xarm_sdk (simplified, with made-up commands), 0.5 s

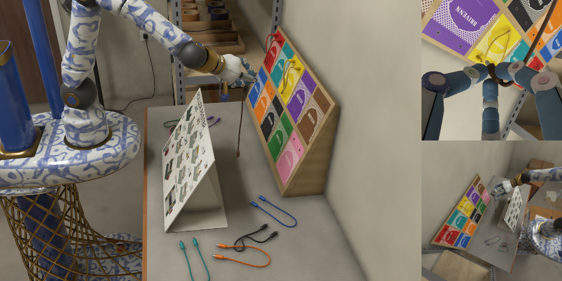R 598 -48 363, 74 42 -53, -51 86 -2, 9, tips 0 -13 147, 12 6 147, -10 4 147. Base. Camera 334 -1228 963, 10 81 -57, 99 -12 -1
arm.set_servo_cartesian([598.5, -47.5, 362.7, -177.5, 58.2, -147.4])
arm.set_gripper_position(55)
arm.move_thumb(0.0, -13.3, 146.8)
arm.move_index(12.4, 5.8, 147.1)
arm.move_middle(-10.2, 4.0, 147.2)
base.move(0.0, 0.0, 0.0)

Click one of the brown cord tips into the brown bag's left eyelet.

arm.set_servo_cartesian([678.5, -126.9, 358.8, -195.2, 68.8, -155.8])
arm.set_gripper_position(0)
arm.move_thumb(0.0, -13.5, 146.0)
arm.move_index(4.5, 4.8, 144.2)
arm.move_middle(-2.2, 2.9, 144.0)
base.move(0.0, -0.1, 0.0)
